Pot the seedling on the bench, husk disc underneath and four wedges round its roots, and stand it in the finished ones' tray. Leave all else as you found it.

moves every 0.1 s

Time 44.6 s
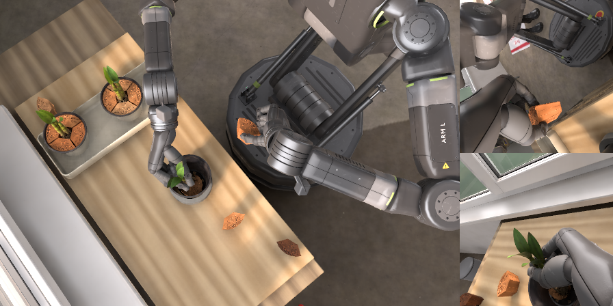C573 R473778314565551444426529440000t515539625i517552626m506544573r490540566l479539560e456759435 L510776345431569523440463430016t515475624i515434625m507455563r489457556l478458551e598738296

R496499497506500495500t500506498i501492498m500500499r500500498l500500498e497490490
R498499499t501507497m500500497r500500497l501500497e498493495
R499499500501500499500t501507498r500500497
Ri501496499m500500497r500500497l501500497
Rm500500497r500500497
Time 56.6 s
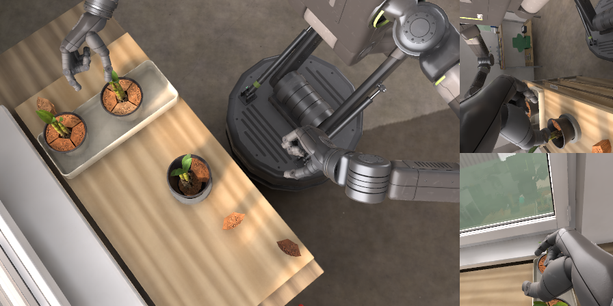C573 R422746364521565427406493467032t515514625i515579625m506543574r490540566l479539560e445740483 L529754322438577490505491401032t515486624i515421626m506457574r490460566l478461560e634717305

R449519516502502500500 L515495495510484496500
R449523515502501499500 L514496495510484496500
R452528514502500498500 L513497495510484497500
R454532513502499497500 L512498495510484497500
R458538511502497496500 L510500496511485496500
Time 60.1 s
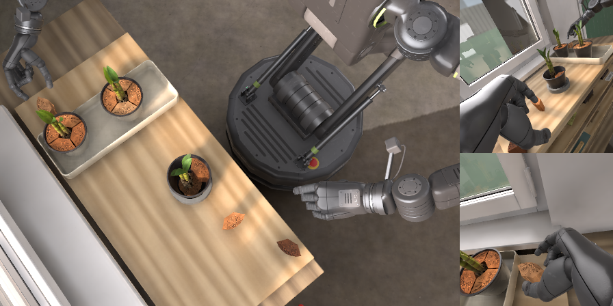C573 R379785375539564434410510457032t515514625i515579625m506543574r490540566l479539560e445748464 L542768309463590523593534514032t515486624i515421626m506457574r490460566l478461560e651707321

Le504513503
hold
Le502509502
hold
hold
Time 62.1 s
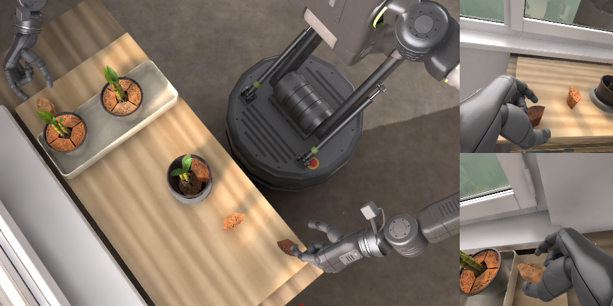C573 R379785375539564434410510457032t515514625i515579625m506543574r490540566l479539560e445748464 L538783283443569545560498580032t515486624i515421626m506457574r490460566l478461560e643714313

L498510476511487500500
L498507481508490500500
L499503489504495500500
L500501497
L501499501500499500500
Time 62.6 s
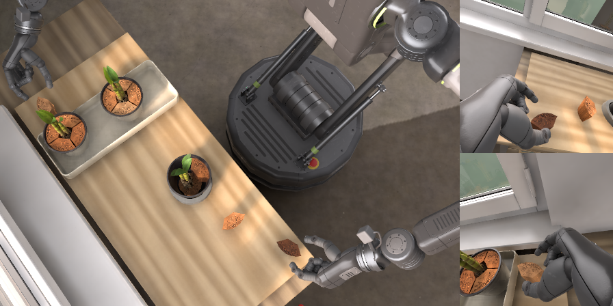C573 R379785375539564434410510457032t515514625i515579625m506543574r490540566l479539560e445748464 L538785276438564545551489586032t515486624i515421626m506457574r490460566l478461560e640716309

hold
L500499501500500500500
L500499501
hold
L499503502
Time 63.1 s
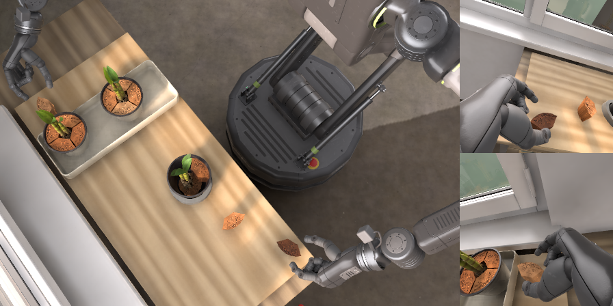C573 R379785375539564434410510457032t515514625i515579625m506543574r490540566l479539560e445748464 L538786276438564545550489586032t515486624i515421626m506457574r490460566l478461560e640716310

L496511504
L494517506
L493518507
L494515506
L495510504499501500500
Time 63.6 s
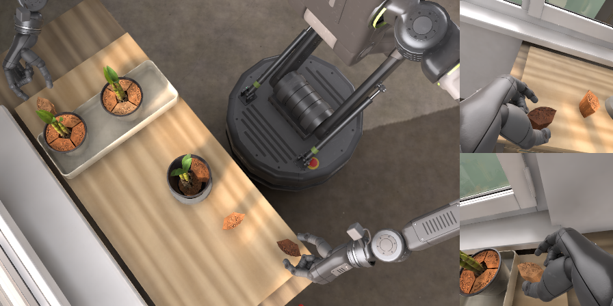C573 R379785375539564434410510457032t515514625i515579625m506543574r490540566l479539560e445748464 L534794279438564545551489586032t515486624i515421626m506457574r490460566l478461560e636719307

L498506503
L499504502
L499504502e498504500
Re499498500 L498504502e500508501
L499504503
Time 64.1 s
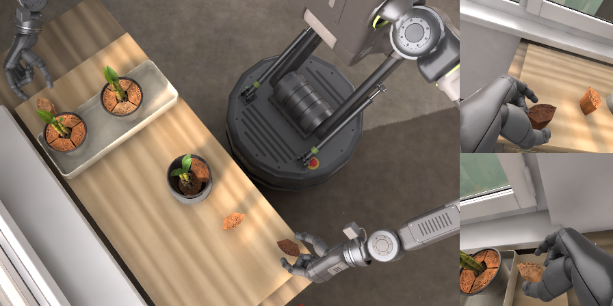C573 R379785375539564434410510457032t515514625i515579625m506543574r490540566l479539560e445748465 L533796279438564545551490585032t515486624i515421626m506457574r490460566l478461560e635721306

hold
hold
hold
hold
Lt500497500i500502500
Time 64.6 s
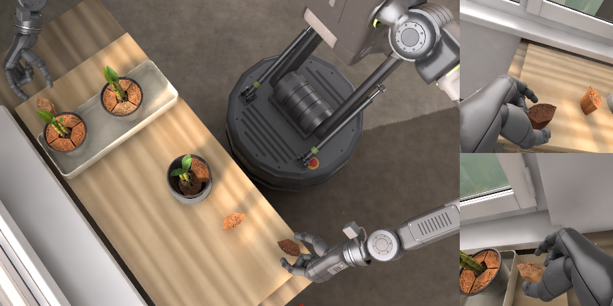C573 R379785375539564434410510457032t515514625i515579625m506543574r490540566l479539560e445748464 L534797280438564545551490585032t515486624i515421626m506457573r490460566l478461560e635722306

Lt500494500i500505500
Li500505500
Lt500496500i500505500
Lt500496500i500506500
Li500506500
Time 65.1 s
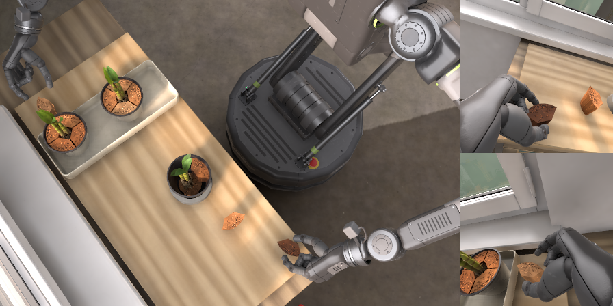C573 R379785375539564434410510457032t515514625i515579625m506543574r490540566l479539560e445748464 L534797280438564545551490585021t515479624i515429626m506457573r490460566l478461560e635722306

Lt500496500i500506500
Lt500496500i500506500
Lt500496500i500506500
Lt500498500i500503499
Lt501494499i501507498m500500499r500499498l501499499
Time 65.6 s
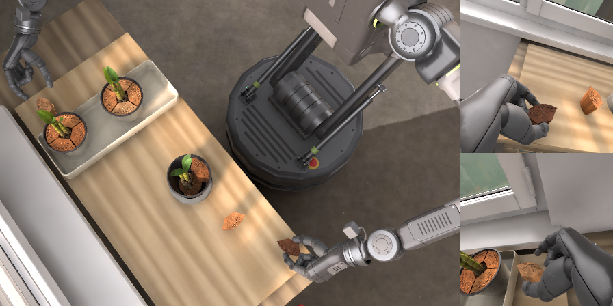C573 R379785375539564434410510457032t515514625i515579625m506543574r490540566l479539560e445748464 L533797280438564545551490585017t515477625i515433626m506457573r490460566l478461560e635722306

Lt501490498i502510497m500500497r500500497l501499497
Lm500500497
Li501509498m500500497r500500497l501500497
Lt500494499i500506499m500500497r500500497
Lt500495499i500505499m500500497l500500498
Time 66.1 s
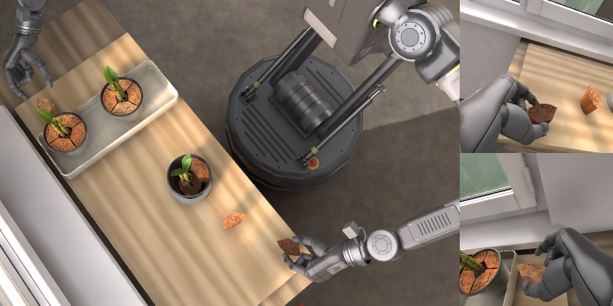C573 R379785375539564434410510457032t515514625i515579625m506543574r490540566l479539560e445748464 L533797280438564545551490585016t515476624i515434626m507457568r490460561l479460555e635722306

Lm500499498r500499498l500499498
hold
L499493501
L496479502501502500500
L488468504502505500500
L476467509505510498500
